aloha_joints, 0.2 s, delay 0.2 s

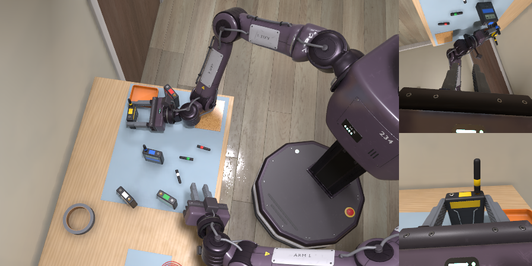R joints 56 66 -117 82 54 -57 -89, 547 -560 66, 75 -64 -15, -65 -76 0, 68. L joints 102 3 -134 61 23 55 -107, 537 -169 238, -33 -79 -52, 74 -56 38, 26. Torso joints 721. Camera 686 40 1302, -22 -30 -93, -81 58 0
[1.787, 0.046, -2.344, 1.069, 0.407, 0.961, -1.859, 0.23, 0.974, 1.151, -2.045, 1.428, 0.943, -0.991, -1.550, 0.62, 0.721]

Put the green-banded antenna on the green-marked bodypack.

[1.787, 0.045, -2.343, 1.068, 0.407, 0.962, -1.859, 0.23, 0.975, 1.154, -2.045, 1.432, 0.942, -0.990, -1.552, 0.76, 0.721]
